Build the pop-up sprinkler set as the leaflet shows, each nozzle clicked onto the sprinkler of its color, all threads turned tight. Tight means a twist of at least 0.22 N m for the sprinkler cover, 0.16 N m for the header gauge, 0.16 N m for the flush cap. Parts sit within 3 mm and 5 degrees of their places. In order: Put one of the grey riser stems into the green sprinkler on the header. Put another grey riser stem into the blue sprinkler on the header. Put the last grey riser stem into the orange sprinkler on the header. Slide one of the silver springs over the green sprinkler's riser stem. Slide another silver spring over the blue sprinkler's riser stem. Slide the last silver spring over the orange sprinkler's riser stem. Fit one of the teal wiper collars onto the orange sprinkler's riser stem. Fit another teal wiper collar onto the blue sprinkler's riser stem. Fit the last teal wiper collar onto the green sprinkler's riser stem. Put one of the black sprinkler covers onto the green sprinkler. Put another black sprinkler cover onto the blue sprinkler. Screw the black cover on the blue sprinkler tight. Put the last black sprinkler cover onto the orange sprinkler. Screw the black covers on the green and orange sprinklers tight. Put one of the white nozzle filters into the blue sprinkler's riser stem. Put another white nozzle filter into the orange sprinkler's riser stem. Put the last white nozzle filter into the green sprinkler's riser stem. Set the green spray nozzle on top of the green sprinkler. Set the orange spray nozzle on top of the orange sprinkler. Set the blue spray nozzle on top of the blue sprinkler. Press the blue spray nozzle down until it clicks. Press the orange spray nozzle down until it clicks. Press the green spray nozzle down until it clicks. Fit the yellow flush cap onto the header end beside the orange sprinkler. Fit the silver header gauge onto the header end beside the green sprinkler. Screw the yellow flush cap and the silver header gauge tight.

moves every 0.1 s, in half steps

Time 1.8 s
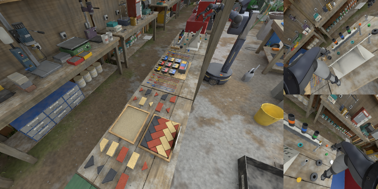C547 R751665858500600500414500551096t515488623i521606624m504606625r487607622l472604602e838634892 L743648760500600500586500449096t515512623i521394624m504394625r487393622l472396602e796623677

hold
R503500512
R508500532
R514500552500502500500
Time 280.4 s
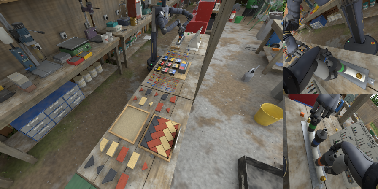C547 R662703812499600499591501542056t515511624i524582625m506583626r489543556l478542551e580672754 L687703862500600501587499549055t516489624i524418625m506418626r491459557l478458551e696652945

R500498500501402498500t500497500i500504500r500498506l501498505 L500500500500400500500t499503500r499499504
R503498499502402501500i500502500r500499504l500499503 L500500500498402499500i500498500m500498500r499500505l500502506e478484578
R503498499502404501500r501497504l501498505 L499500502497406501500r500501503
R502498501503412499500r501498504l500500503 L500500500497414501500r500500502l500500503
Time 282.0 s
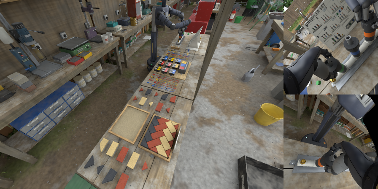C547 R663703812500600499436500577048t515515624i524578625m506578625r490540564l479539557e613661763 L687703862500600500431500573048t515486625i524423626m506423625r490459564l479461558e688664958

R500500500501580498500t502518497i499491499m500490498r500500497 L500502500502582501500r500500497l501500497
R498500499501592498500t501517497i499491499r500500497l501501498 L500502500502592501500t500482497i499510498m500510497r500500497e495458540
R500500500500590500500m500490498l500500498 L500502500500588500500l500500498
R500500500500586500500r500500497l500500498 L502500501497586501500r500500497l500500498
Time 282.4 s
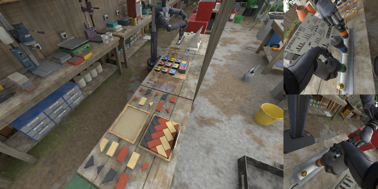C547 R663703812499600499499501600047t515516624i524578625m506578625r490540561l479540555e598663756 L687703862500600501491499600047t515486624i524424625m506424625r490460561l479460555e687656965

R501500498501584498500l500500498 L502500501497586501500l500500498
R501500498501586498500r500501497l500501498e434490477 L502500501500588500500m500510498r500499497l500499498
R501502498500590500500 L502500501500590500500
R501502498500590500500 L502500501500592500500t499483497r500499498l500499498
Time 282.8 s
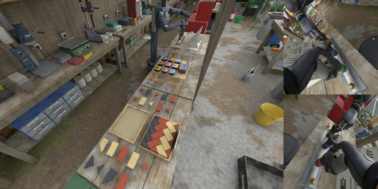C547 R662703812499600500561501579047t515516624i524578625m506579625r490541558l478540553e584661751 L687703862500600500554500584047t516485624i524423625m506423625r490459558l479459553e690655960

R500502500498592499500m500489498r500501499l500501498e461528500 L502500501500594500500
R500502500498596499500e476568520 L503502499500598500500r499499498l500499498
R499502497500600500500e499574532 L503500499502600501500
R501502498500604500500r499501499 L503500499502604501500e520482406
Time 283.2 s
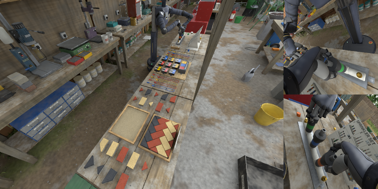C547 R662703812500600500598500518047t515516624i524578625m506579626r490541557l478541551e580672754 L686703862500600500597500525047t515485624i524423625m506423625r490458556l478458551e695657943

R501500498500586500500t501509499i499495500m500494499r500501499 L503500499500586500500t499491499i500506500m500506499
R501500498498544499500t500501500i500499500m500499500r500499500 L503500499500544500500t500499500i500501500m500501500r500500501l500500501
R501500498497492501500t499499500i500501500m500501500r500499501 L503500499503492499500t500501500i500499500m500499500
R500502500499438502500t499498500i500503500m500503500 L503500499503440499500t500503500i499498500m500498500
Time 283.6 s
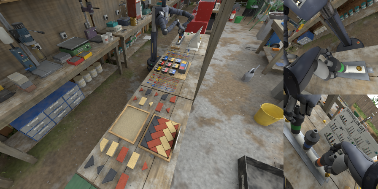C547 R663703812500600499600500501051t516514624i524579625m506580626r490541557l478541551e584677757 L687703862500600500600500509051t515487624i525421626m506421626r490458557l478458552e696655935

R498502499499406502500t499497500i500504500m500504500 L503500499500408500500t500504500i499497500m500497500e488500585
R500498500500400500500t499495500i500505500m500505500r500500502l500499501 L502500501500400500500t500505500i499495500m500495500r500501502l500501501
R502498501502402501500i499504500r500500504l501498505 L499500502500402500500t500503500r500500503
R502498501503402499500t500498500i499502500m500501500r500499503 L499500502498402499500r500501503l501502503
